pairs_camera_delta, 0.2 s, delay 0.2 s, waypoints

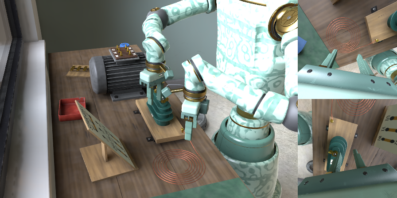R 23 1 1151, 0 87 49, -71 34 -61, 36. L 135 99 998, -1 87 50, 35 -46 81, 62. Base. Camera 716, 0 -87 -49

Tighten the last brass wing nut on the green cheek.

R: position x=+5 y=-12 z=+22 rotation rx=+0.1 ry=-0.3 rz=+0.0 grip=+1 | L: position x=+0 y=+0 z=+0 | base forward=+0 left=+0 turn_left=+0.0
